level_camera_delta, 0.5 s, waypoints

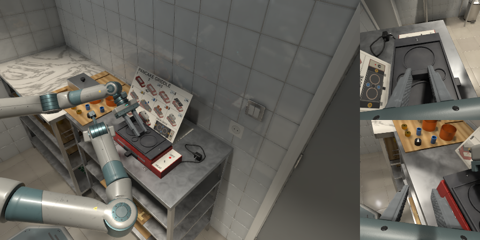R -347 859 873, -26 71 65, 93 1 36, 51. L -155 871 921, 56 65 -52, -68 0 -74, 36. Base. Camera 981, 3 65 76, 100 -5 0

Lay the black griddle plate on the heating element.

R500500500 L500512500499500499490 B500500500
